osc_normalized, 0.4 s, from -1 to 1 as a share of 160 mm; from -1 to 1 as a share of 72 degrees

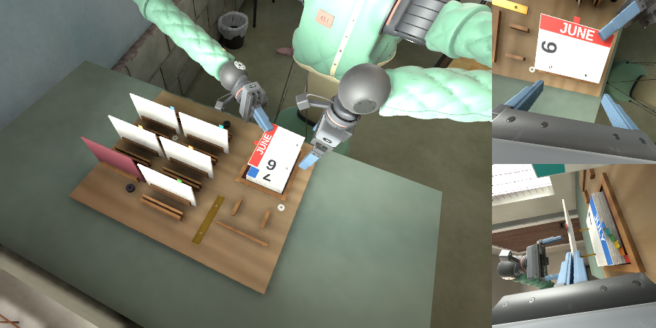R 648 43 939, 46 89 -8, 2 -10 -99, 3. L 660 174 979, 5 -23 -97, -98 -19 0, 110. Base. Camera 1087 260 1530, -45 -29 -85, -57 82 2

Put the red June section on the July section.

[-0.002, -0.001, -0.012, 0.000, 0.000, 0.000, 1.00, 0.000, 0.000, 0.000, 0.000, 0.000, 0.000, -1.00, 0.000, 0.000, 0.001]
